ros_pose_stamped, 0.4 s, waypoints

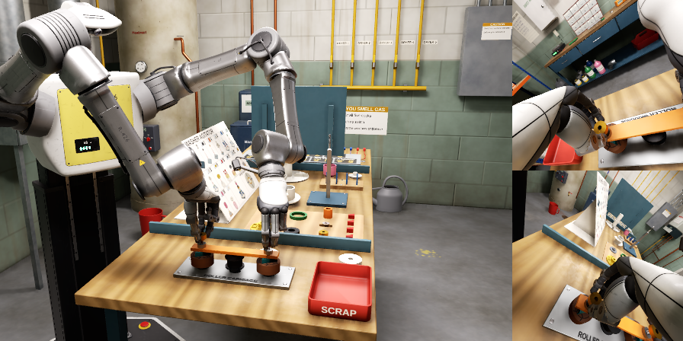R 524 54 881, 0 0 -100, -44 90 0, 18, tips 16 33 134, 26 67 135, 6 66 135, -11 47 60. L 667 147 882, 0 0 -100, -79 62 0, 18, tips 16 -33 134, 25 -68 135, 6 -66 134, -11 -47 60. Base. Camera 1366 -557 1324, -70 67 -26, 69 72 -1
right_pose: {position: {x: 0.5235, y: 0.0542, z: 0.8814}, orientation: {x: 0.227, y: -0.974, z: -0.001, w: 0.001}}
right_gripper: {position: 0.0178}
right_thumb: {thumb_x: 0.0157, thumb_y: 0.0328, thumb_z: 0.1338}
right_index: {index_x: 0.0257, index_y: 0.0671, index_z: 0.1354}
right_middle: {middle_x: 0.0064, middle_y: 0.0665, middle_z: 0.1352}
right_ring: {ring_x: -0.0106, ring_y: 0.0466, ring_z: 0.0603}
left_pose: {position: {x: 0.6671, y: 0.1475, z: 0.8822}, orientation: {x: -0.437, y: 0.899, z: -0.002, w: 0.001}}
left_gripper: {position: 0.0179}
left_thumb: {thumb_x: 0.0157, thumb_y: -0.0331, thumb_z: 0.1337}
left_index: {index_x: 0.0253, index_y: -0.0684, index_z: 0.1350}
left_middle: {middle_x: 0.0063, middle_y: -0.0660, middle_z: 0.1342}
left_ring: {ring_x: -0.0108, ring_y: -0.0469, ring_z: 0.0604}
base: {forward: 0.0000, left: 0.0000, turn_left: 0.000}

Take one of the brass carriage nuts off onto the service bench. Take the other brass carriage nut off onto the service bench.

right_pose: {position: {x: 0.5238, y: 0.0541, z: 0.8864}, orientation: {x: 0.227, y: -0.974, z: -0.001, w: 0.001}}
right_gripper: {position: 0.0025}
right_thumb: {thumb_x: 0.0157, thumb_y: 0.0519, thumb_z: 0.1277}
right_index: {index_x: 0.0239, index_y: 0.0560, index_z: 0.1323}
right_middle: {middle_x: 0.0064, middle_y: 0.0575, middle_z: 0.1322}
right_ring: {ring_x: -0.0106, ring_y: 0.0467, ring_z: 0.0604}
left_pose: {position: {x: 0.6655, y: 0.1454, z: 0.8879}, orientation: {x: -0.437, y: 0.900, z: -0.003, w: -0.001}}
left_gripper: {position: 0.0033}
left_thumb: {thumb_x: 0.0177, thumb_y: -0.0511, thumb_z: 0.1277}
left_index: {index_x: 0.0243, index_y: -0.0594, index_z: 0.1320}
left_middle: {middle_x: 0.0063, middle_y: -0.0590, middle_z: 0.1312}
base: {forward: 0.0002, left: 0.0000, turn_left: 0.000}
